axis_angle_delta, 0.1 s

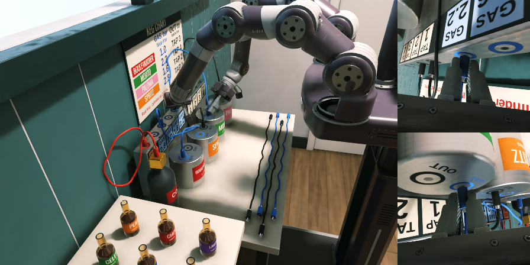R 509 -158 154, 46 61 -65, -81 59 -2, 14. L 616 -35 226, 45 -62 -64, 82 58 2, 13. Base. Camera 170 891 740, 30 -79 -54, -95 -31 -7

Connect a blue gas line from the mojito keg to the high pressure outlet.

right position: -0.2 0.2 -1.7; rotation: -0.45 0.89 0.05 1.9; gripper: 0.0
left position: -0.4 0.0 -2.2; rotation: 0.58 0.82 0.00 1.8; gripper: 0.0
base: 0.0 0.0 0.0
